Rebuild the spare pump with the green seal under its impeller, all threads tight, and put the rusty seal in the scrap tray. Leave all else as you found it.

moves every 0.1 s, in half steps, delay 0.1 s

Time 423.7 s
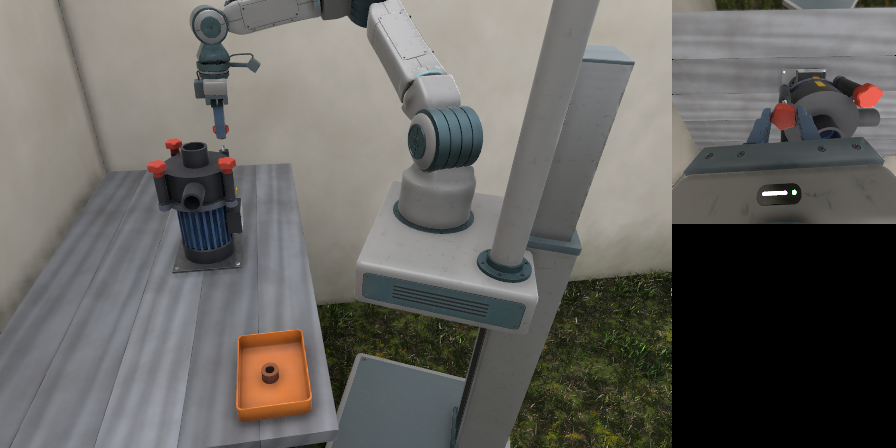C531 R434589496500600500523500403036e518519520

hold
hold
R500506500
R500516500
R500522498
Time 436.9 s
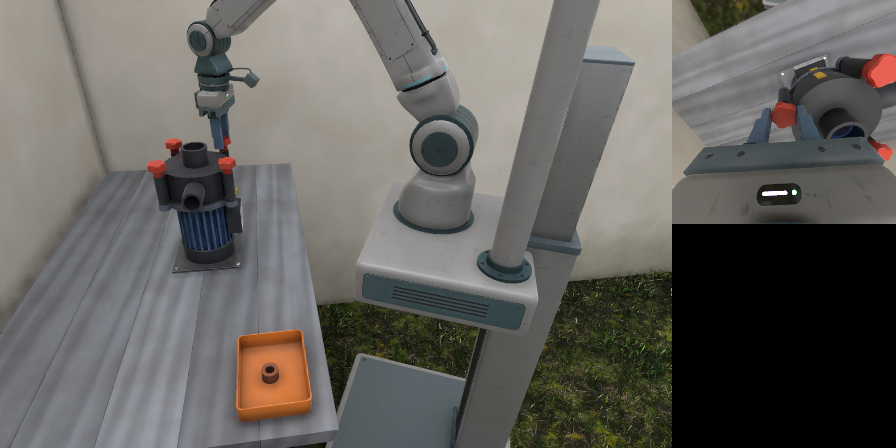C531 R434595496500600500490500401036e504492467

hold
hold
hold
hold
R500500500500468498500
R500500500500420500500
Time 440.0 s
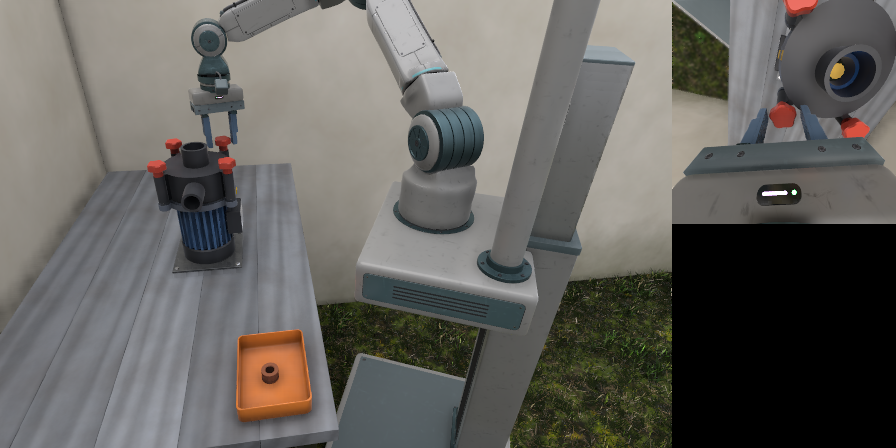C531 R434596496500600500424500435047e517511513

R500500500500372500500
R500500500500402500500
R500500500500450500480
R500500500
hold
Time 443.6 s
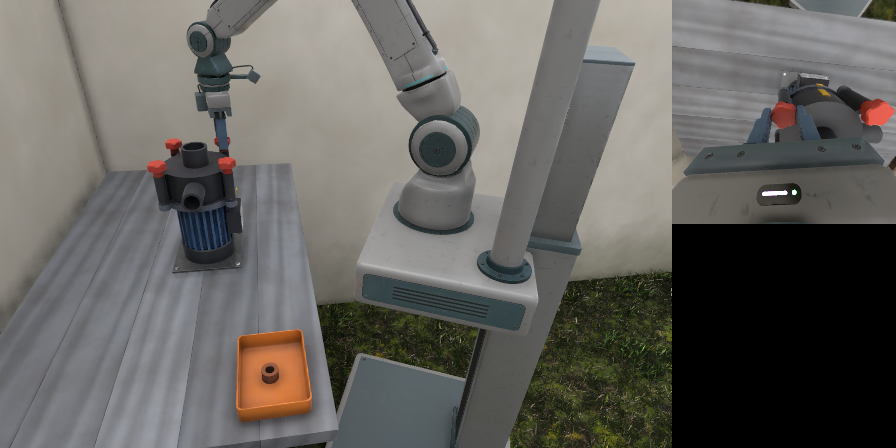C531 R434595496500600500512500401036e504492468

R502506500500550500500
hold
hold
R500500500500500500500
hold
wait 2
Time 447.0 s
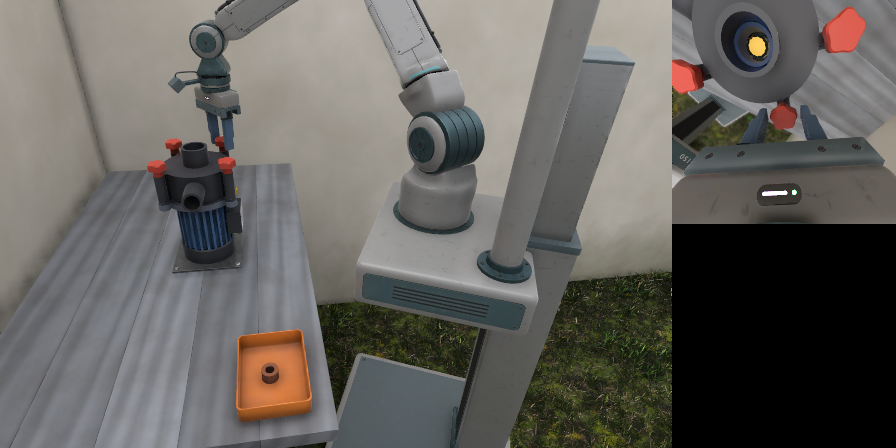C531 R434596496500600500415500553047e514500497

R500500500498376500500
R500500502500378500500
R500500498500378502500e508530543
R500500500500378502500
R502500502500376502500
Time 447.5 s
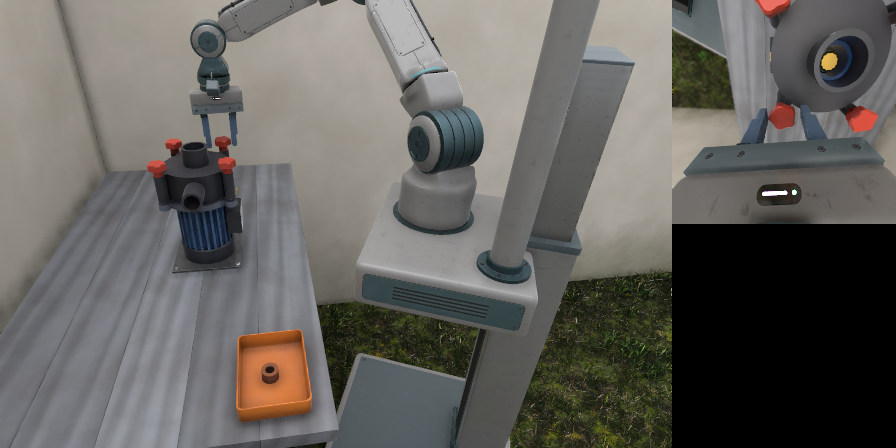C531 R434596496500600500413500451047e516507508

R500500500500376500500
R500500498500376500500e505542540
R498500500500378500500
R500500502500400502500
R500500500500444500500
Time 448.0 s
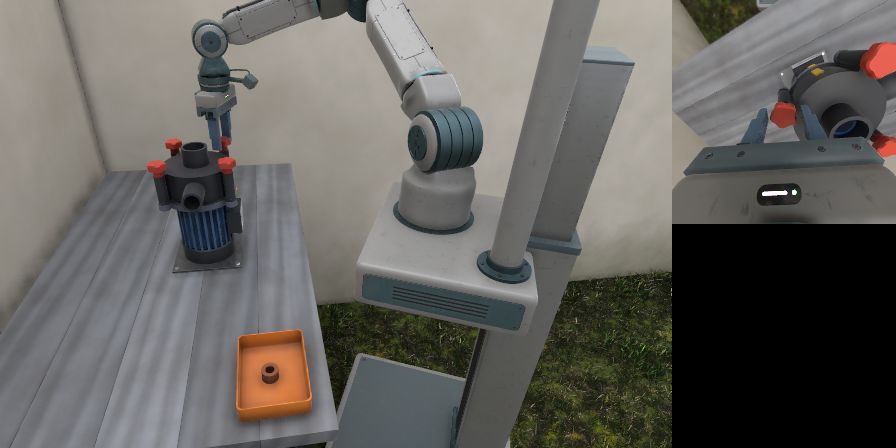C531 R434596496500600500497500400047e517517517

R502500498500482500480
hold
R500500500
hold
R500500500500522500500
R500500500500566500500e499482486
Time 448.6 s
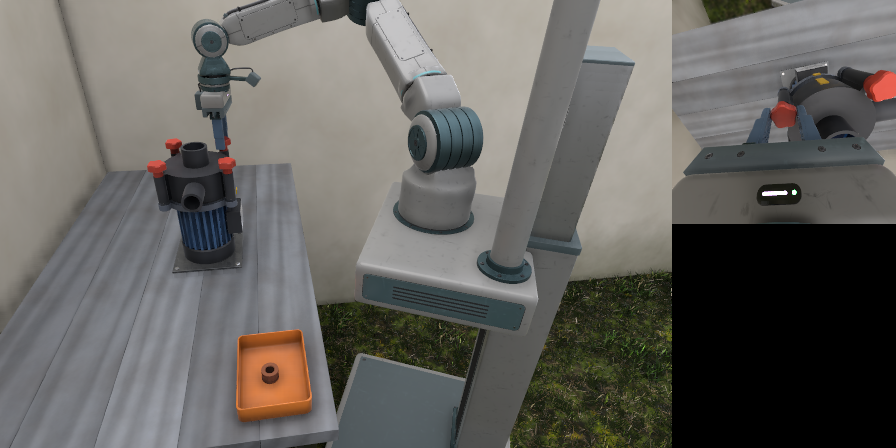C531 R434596496500600500500500400036e517517517

R500500500500604500500
R500500500500620500500
R500500498500622500500
R500502498500622498500e493466463
R500502498500622498500
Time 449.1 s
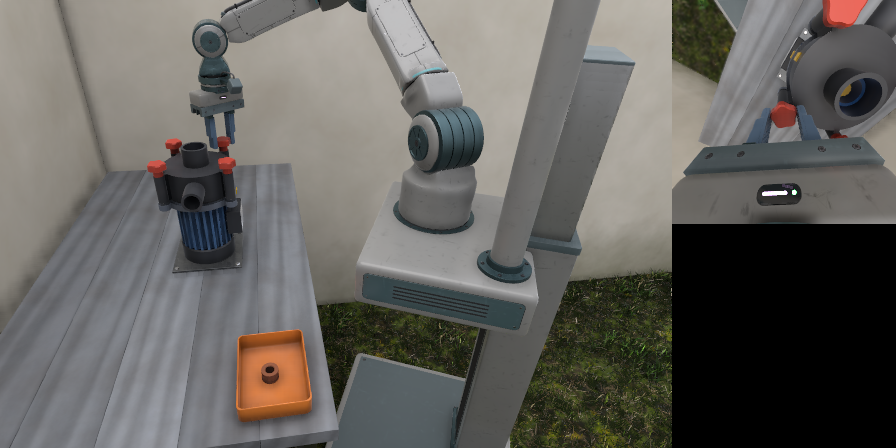C531 R434596496500600500417500444036e516508509

R500502498500622498500
R500502498500622498500
R500502498500622498500e491476461
R500502498500622498500
R498502498500622498500
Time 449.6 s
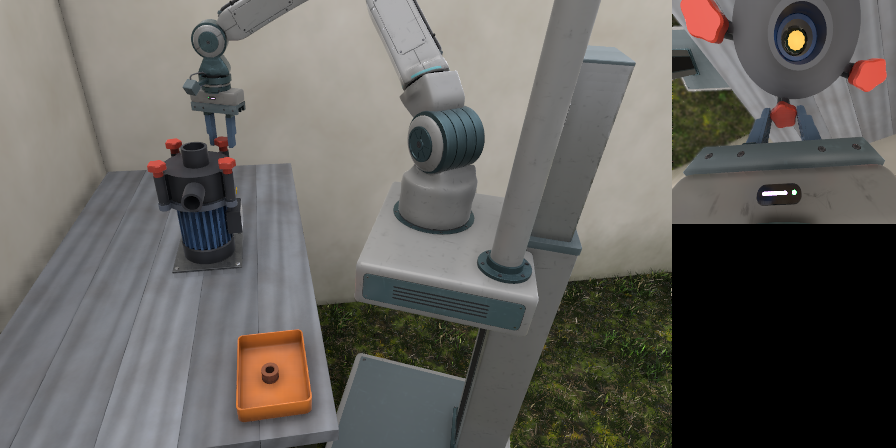C531 R435596496500600500411500545036e515501499

R498502498500622498500
R498502498498622498500
R498502498498622498500e488486468
R498504498498622498500
R498504498498622498500
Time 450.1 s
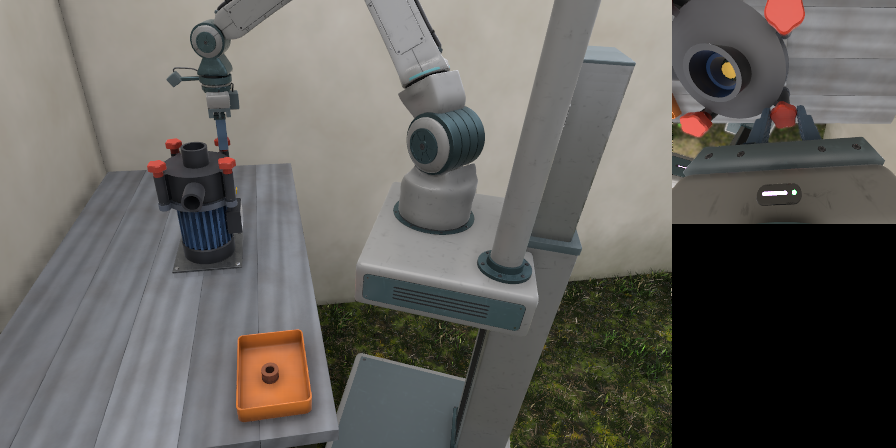C531 R435596496500600500496500600036e512496488

R496504499498624498500
R496504499498624500500e487494472
R498504498498622500500
R498504500498622500500
R498504500498622500500
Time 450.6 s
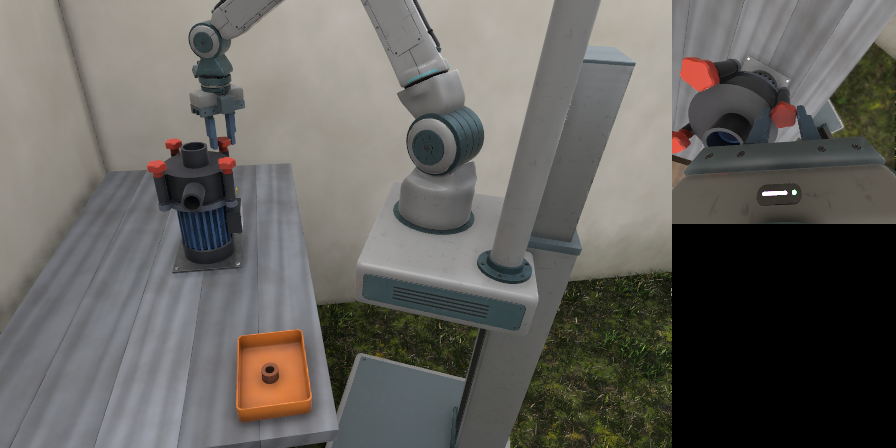C531 R435596496500600501586500552036e509493480

R498504500500622500500
R498504500500622500500e489498478
R498504500500622500500
R498504502500622500500
R500504502500622500500
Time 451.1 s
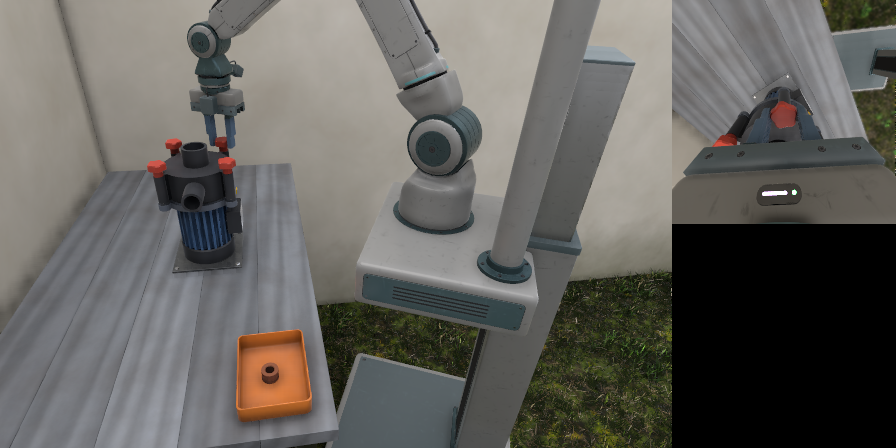C531 R434596496500600500587500451036e506492473

R500504502500622500500
R500504502500614500500
R500504502500598500500
R502504500500578500500
R502504500500562500500e494502493
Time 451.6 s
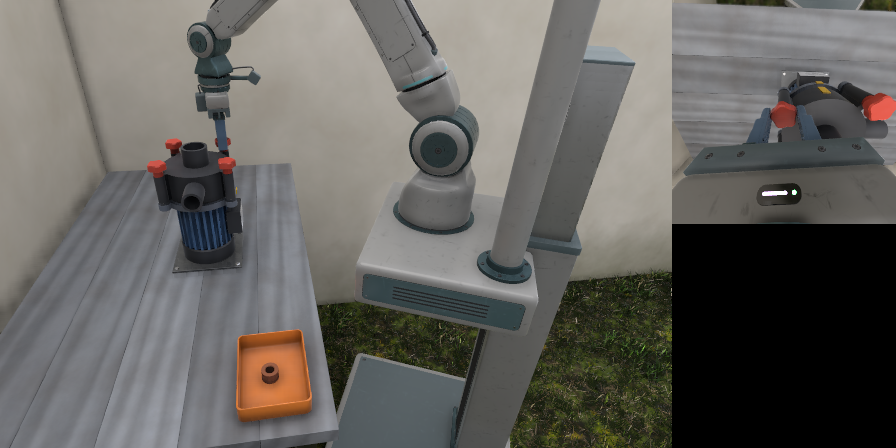C531 R434596496500600500515500401036e504492467

R502504500500544498500
R502504500500524498500
hold
hold
R500504500500502500518
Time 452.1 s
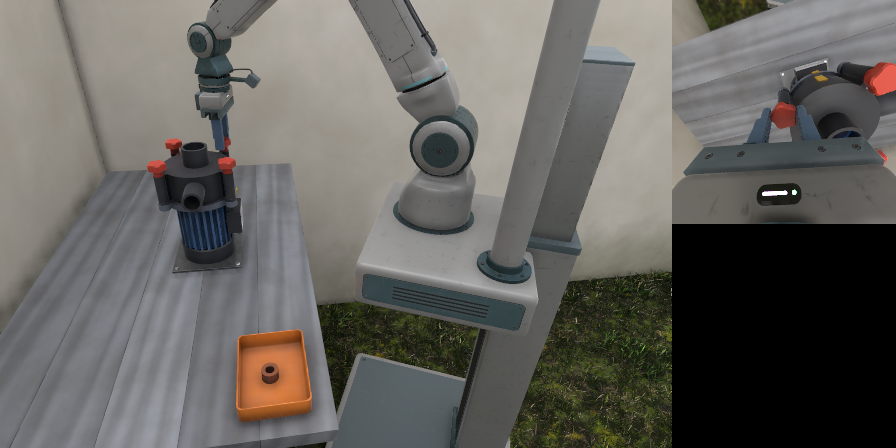C531 R434596496500600500497500400036e503492466

hold
hold
hold
R502498500
R500480500
R500458500
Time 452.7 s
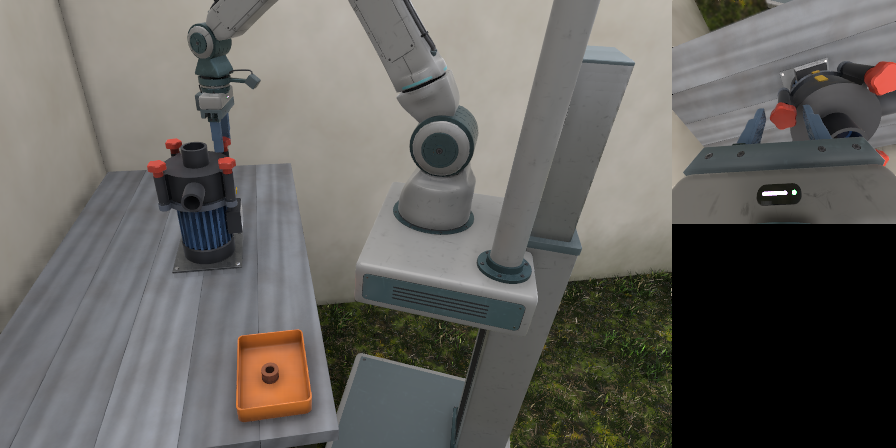C531 R434595496500600500496500400054e504492466

R504444489500484500500
R510448471500466500500
R519460438500440500500
R526476408500420500500
R532490390500410500500
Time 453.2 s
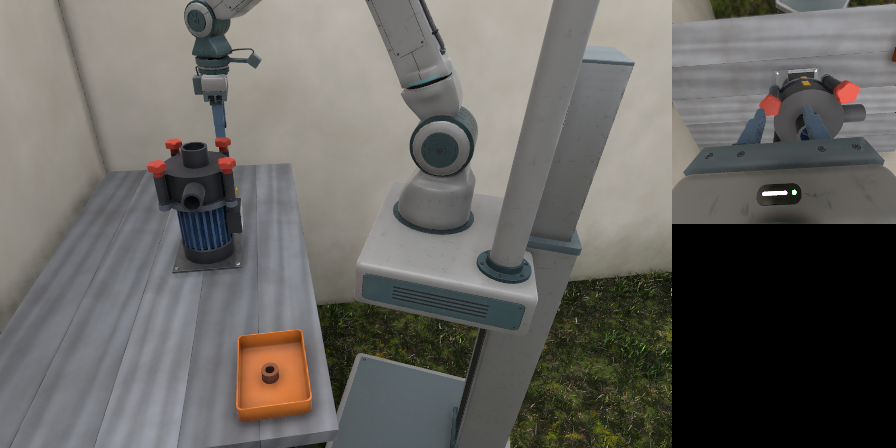C531 R438584485500600500533500405054e513486461

R531502394500412500500
R525514414500426498500
R519526438500444498500
R509538467500466500500
R505546487
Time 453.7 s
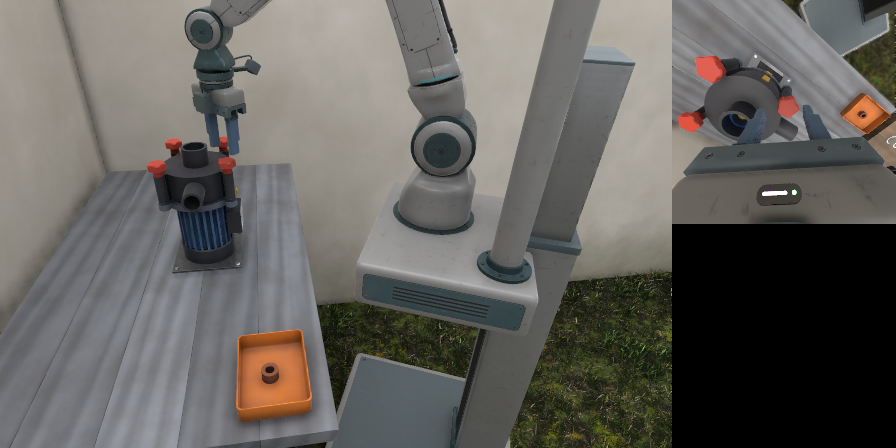C531 R443589466500600501579501439054e517484457

R502546498
R500540500
R500524500
R500508502500500500500
hold
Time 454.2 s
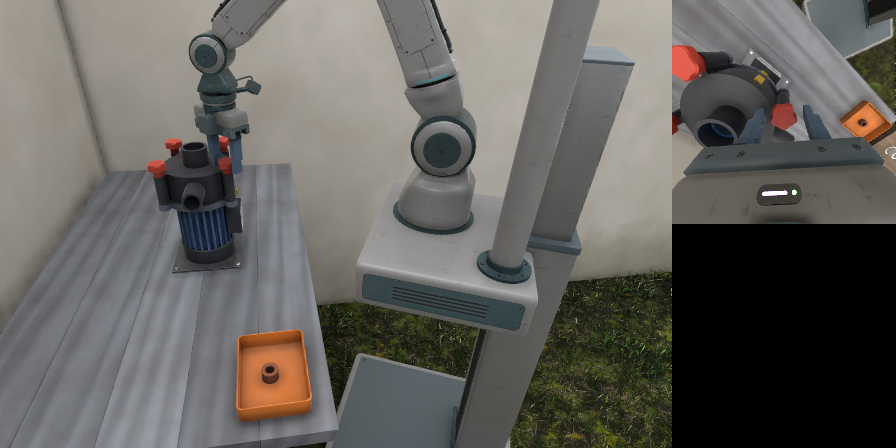C531 R443596465500600500580500440054e513485458

hold
R500500500
hold
hold
R500500500500500500473
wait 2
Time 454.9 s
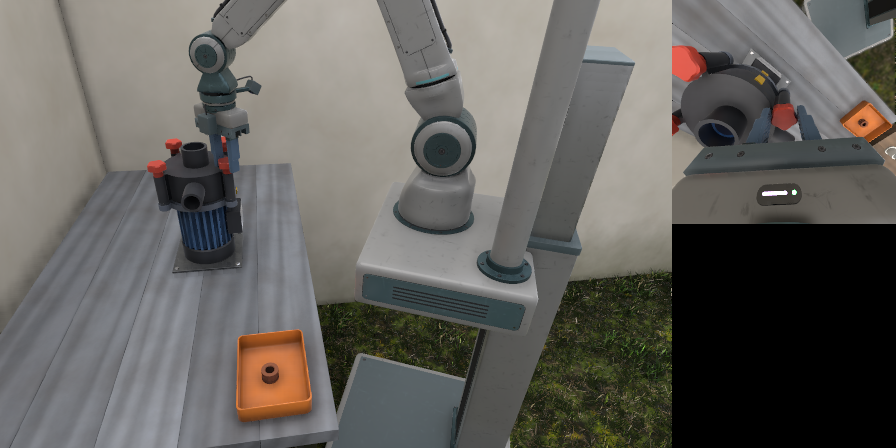C531 R443596466500600501580500440036e513485458

hold
R500500500500506500500
R500500500500518500500
R500500500500530500500
R500500500500536500500
R500500500500530500500
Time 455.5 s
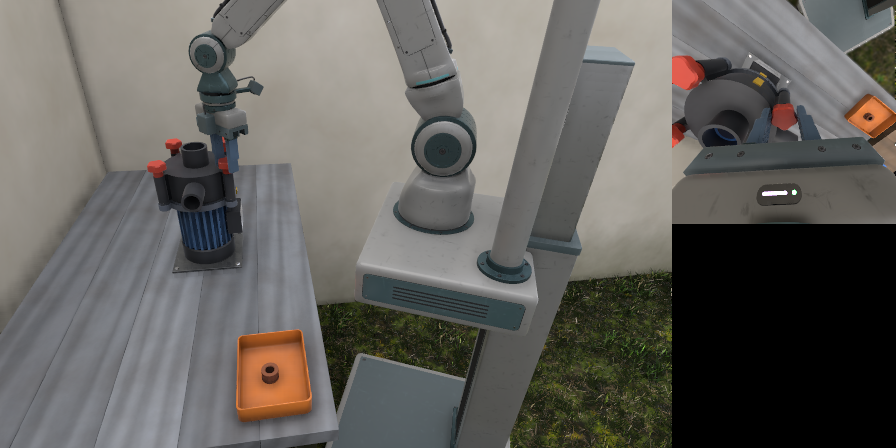C531 R443596466500600500570500429036e513485457

R500500500500520500500
hold
hold
R500500500500504500518
hold
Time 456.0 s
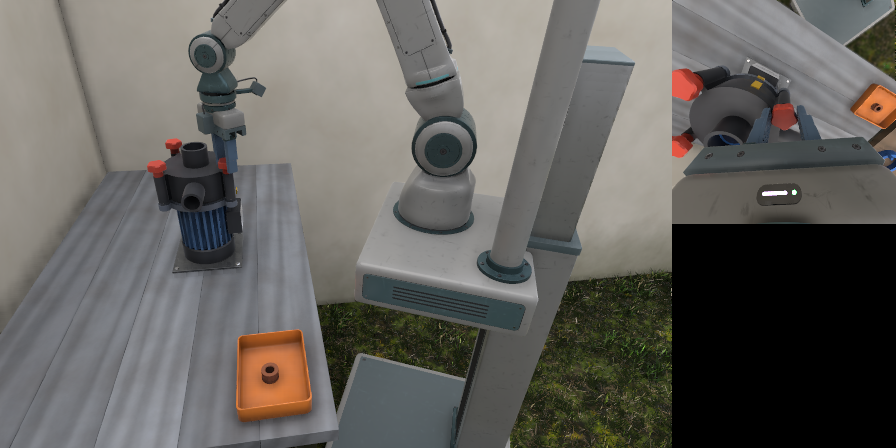C531 R443596466500600500565500424051e513485457

hold
hold
R500498500
R500482500
R500462500
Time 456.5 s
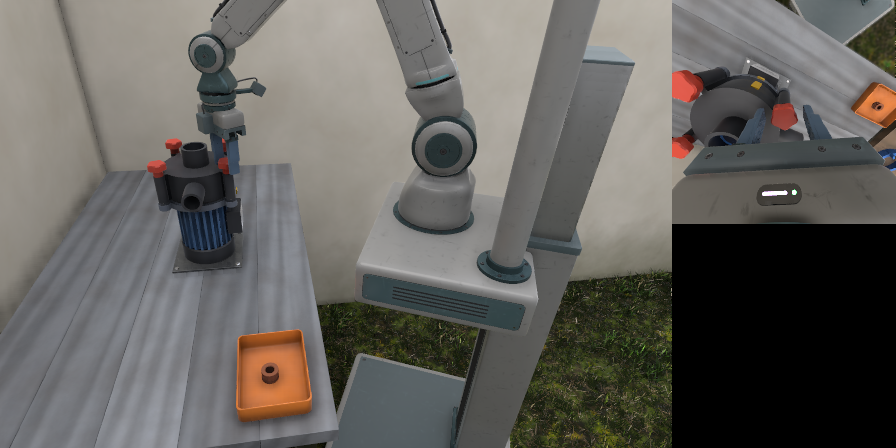C531 R443595466500600500564500423054e514485456

R500442500
R500434500
R500424502
R502418508
R503422530
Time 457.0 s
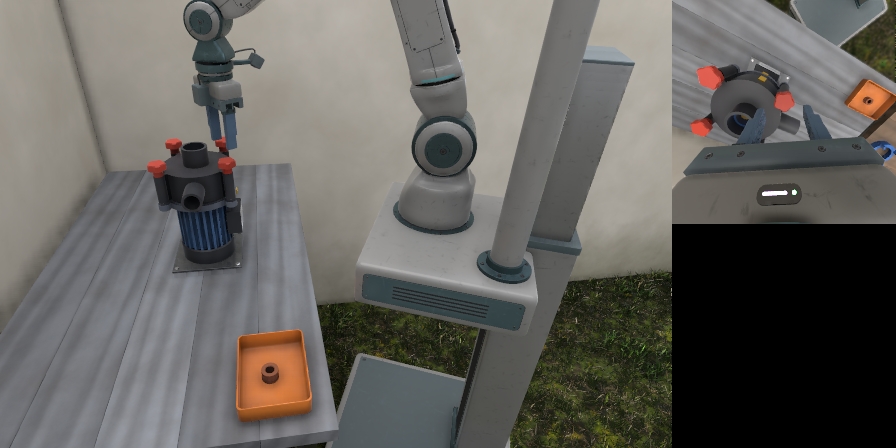C531 R443578466500600501564501424054e522482454

R507436556
R509456584
R513474600
R512486608
R512490606e492506535
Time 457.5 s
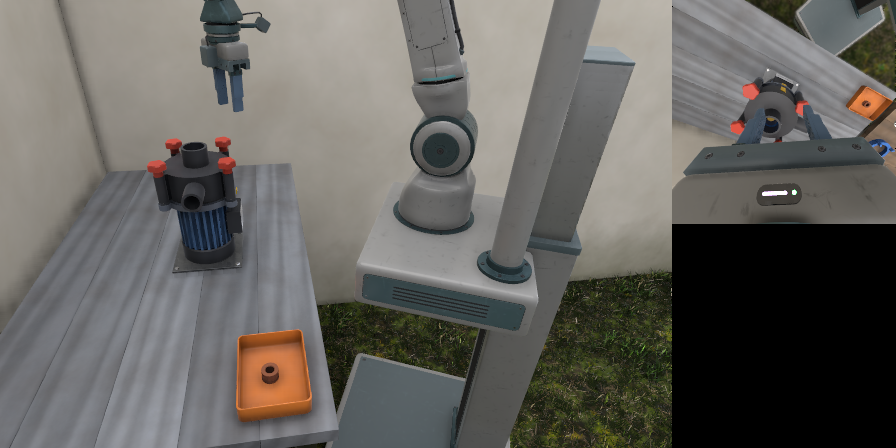C531 R446567486500600500564500424054e524481458

R511492592
R511494575
R508496554
R504496536
R503496520
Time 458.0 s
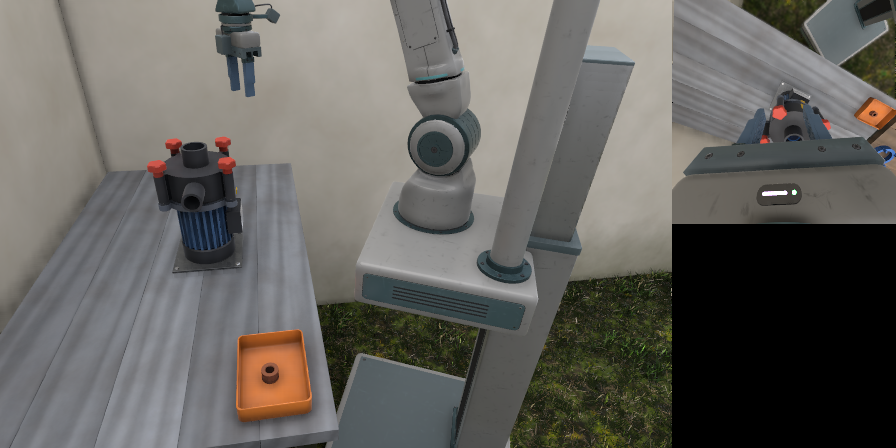C531 R448566504500600500564500424054e523483464

hold
hold
hold
hold
hold
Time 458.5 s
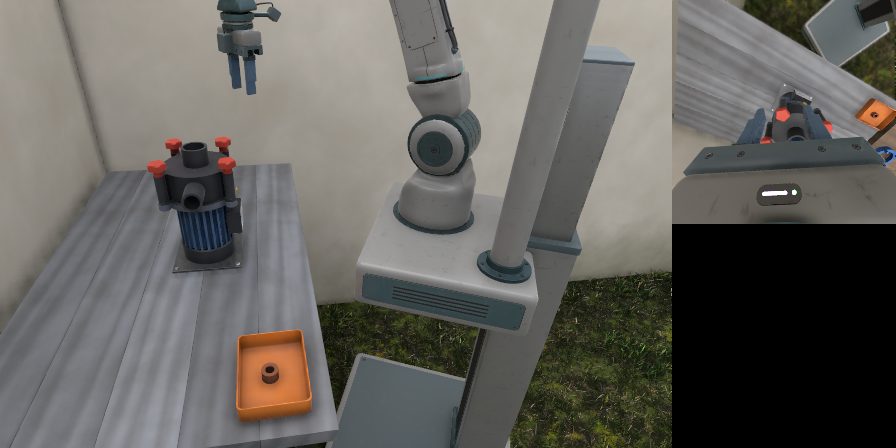C531 R448566504500600500564500424054e523483464

hold
hold
hold
hold
hold
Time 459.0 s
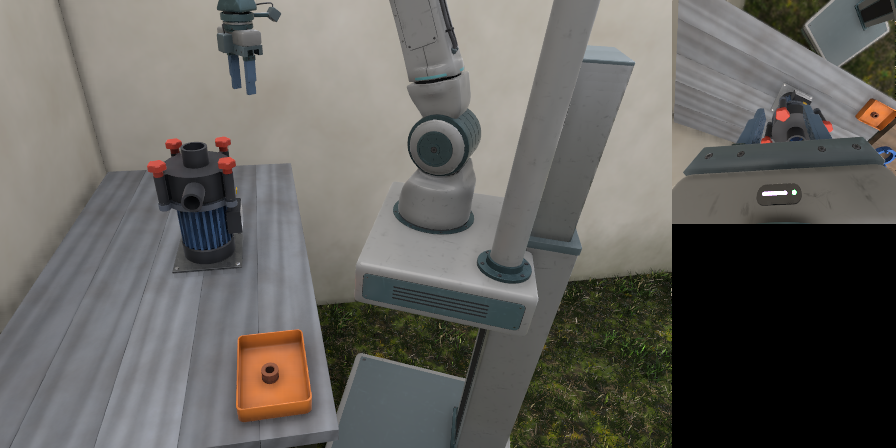C531 R448566504500600501564500424054e523483464

done
